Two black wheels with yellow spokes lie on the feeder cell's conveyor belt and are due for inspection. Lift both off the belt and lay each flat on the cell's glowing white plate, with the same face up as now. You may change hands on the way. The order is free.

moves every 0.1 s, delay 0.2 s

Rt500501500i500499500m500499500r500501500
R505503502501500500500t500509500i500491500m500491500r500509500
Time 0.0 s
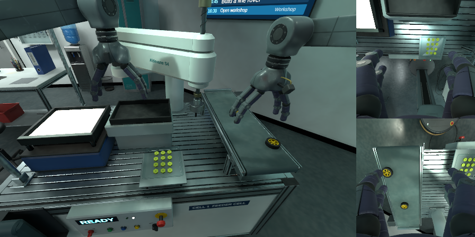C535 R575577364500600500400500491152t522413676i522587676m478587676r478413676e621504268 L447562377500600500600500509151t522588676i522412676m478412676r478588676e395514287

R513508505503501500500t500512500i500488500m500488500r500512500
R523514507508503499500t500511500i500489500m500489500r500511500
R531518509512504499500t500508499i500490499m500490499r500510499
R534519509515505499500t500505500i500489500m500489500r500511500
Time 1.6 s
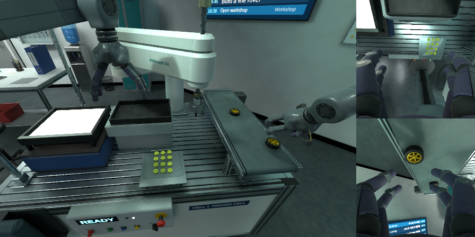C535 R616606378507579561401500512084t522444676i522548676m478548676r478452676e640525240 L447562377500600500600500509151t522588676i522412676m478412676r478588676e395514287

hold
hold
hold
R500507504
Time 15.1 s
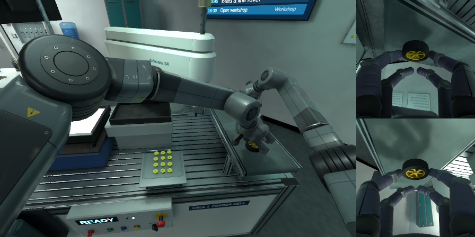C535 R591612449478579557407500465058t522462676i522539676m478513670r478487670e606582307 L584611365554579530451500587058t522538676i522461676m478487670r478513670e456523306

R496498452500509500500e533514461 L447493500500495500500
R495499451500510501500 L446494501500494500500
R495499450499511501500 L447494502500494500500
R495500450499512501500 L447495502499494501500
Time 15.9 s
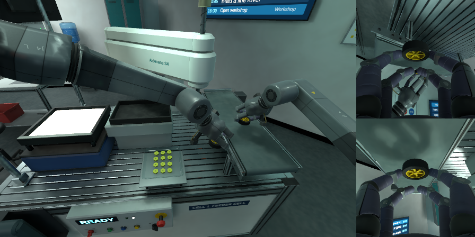C535 R589611410496578562400500494058t522462676i522539676m478513670r478487670e633586275 L541606367549578538438500578058t522538676i522461676m478487670r478513670e425506296

R497501451499511500500 L447496503500491500500e460503484
R497502452498510500500 L446497505499491500500e455512486
R496503455499507500500 L446497506499491501500e454518486
R497505461499505500500 L446497506500490501500e454523485
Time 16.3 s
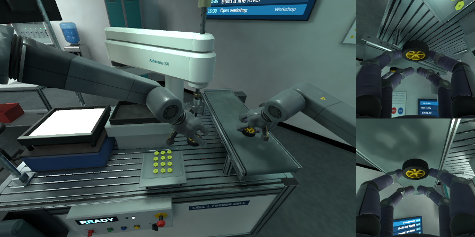C535 R587611388507578562401500512058t522462676i522539676m478513670r478487670e642573261 L517604369544578544428500570058t522538676i522461676m478487670r478513670e409504288

R498511471 L447498505500490501500e454527483
R500516482 L447498506500490501500e456531481
R500519491 L448499507499489501500e459535480
R500517496 L447498509499489500500e466531479
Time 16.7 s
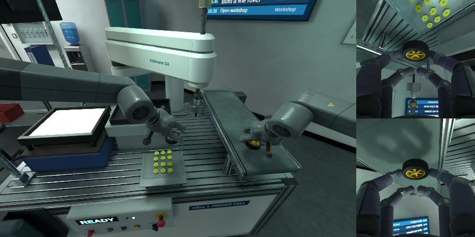C535 R586614371513578561402500520058t522462676i522539676m478513670r478487670e646550251 L494603371537578550419500559058t522538676i522461676m478487670r478513670e389514281

R500514498 L447499508500489500500e471525477
R501511499t500515497i500479495 L447498508500489501500e475522477
R500507499t500505499i500493499 L447499508500489501500e481517478
Rt500499500i500501500m500501500r500499500 L447499509500489501500e484511477
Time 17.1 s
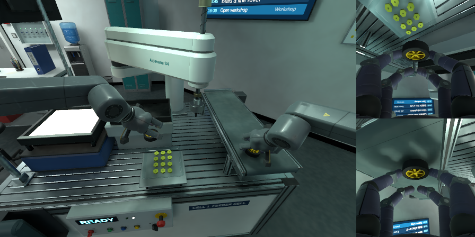C535 R586622368512579560402500520058t522462676i522539676m478513670r478487670e645548249 L470602374529579555411501545058t522538676i522461676m478488670r478513670e372527271

Rt500498500i500502500m500502500r500498500 L448498509500490500500e485515478
Rt500497500i500503500m500504500r500496500 L448498510500490500500e486518480
Rt500496500i500504500m500505501r500495501 L448499511500489501500e489515483
Rt500488500i500511500m500524504r500476504 L448499511500489501500e492510485
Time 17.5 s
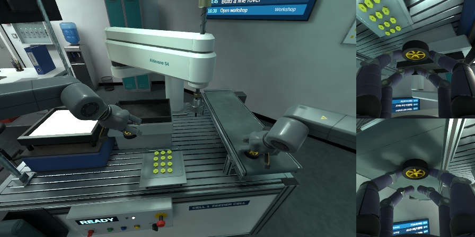C535 R586624368512579560402500520062t522460676i522541676m478513670r478487670e645549250 L446602378519578559405500531058t522538676i522461676m478488670r478513670e364535261

Rt500492500i500508500m500527505r500473505 L449499511499490500500
Rt500497500i500503500m500525504r500475504 L449498512500490500500
Rt500503500i500498500m500514502r500486502 L449498513500490501500
Rm500507501r500493501 L449498514500491501500
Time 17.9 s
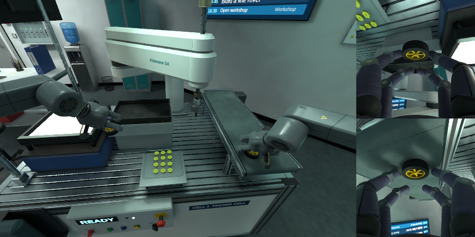C535 R586623368512579560402500520080t522450676i522549676m478531674r478469674e645549250 L423601383510579561401501516058t522538676i522461676m478488670r478513670e360540254

L449498515500491500500e499501497
L449499515500491500500e500499499
L450498516500491501500e501499503
L450498517500491501500e501501504
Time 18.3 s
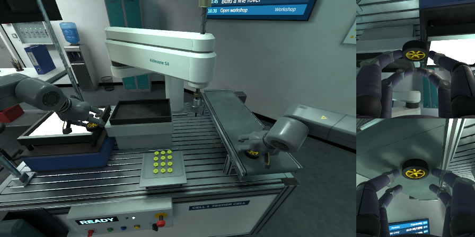C535 R586623368512579560402500520075t522453676i522547676m478545676r478455676e645549250 L400601389501579561400501501058t522538676i522461676m478488670r478513670e359542251

L450498518501492500500e502500507
L450499518501493500500e503498509
L450499518500493501500
L450499518500493501500
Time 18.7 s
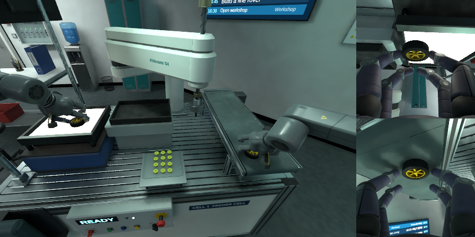C535 R586623368512579560402500520075t522453676i522547676m478546676r478454676e645549250 L377600397494579561401501489058t522538676i522461676m478488670r478513670e359543253

L451500520501494501500
Rm500501500 L452503520501495500500
L455506520500496500500
L460510520500497501500
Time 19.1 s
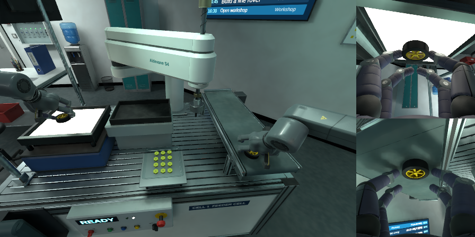C535 R586624368512579560402500520075t522453676i522547676m478546676r478454676e645549250 L355600405487579560402500479058t522538676i522461676m478488670r478513670e362543260

L474520519501498501500
L487529516
L496531510
L499527505
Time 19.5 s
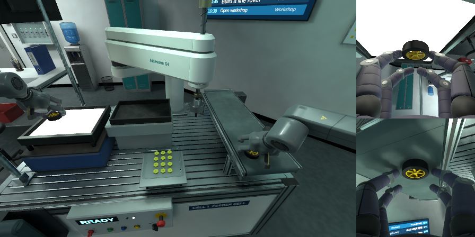C535 R586624368512579560402500520075t522453676i522547676m478546676r478454676e646549250 L338605414485579559403500475058t522538676i522461676m478488670r478513670e367546270

L500520502
L500513500t500485497i500521496
L501507500t500495499i500507499
L501502500t500501500i500499500m500499500r500501500
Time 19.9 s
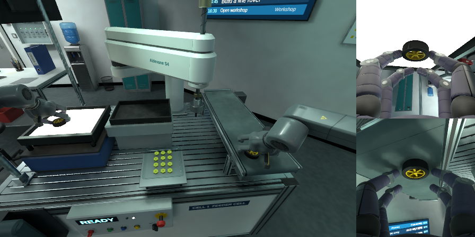C535 R586624368512579560402500520075t522453676i522547676m478546676r478454676e645549250 L337617417485579559403500475058t522538676i522461676m478488670r478513670e368551274

Lt500502500i500498500m500498500r500502500
Lt500503500i500497500m500496501r500504501
Lt500504500i500496500m500495501r500505501
Lt500511500i500489500m500475504r500525504
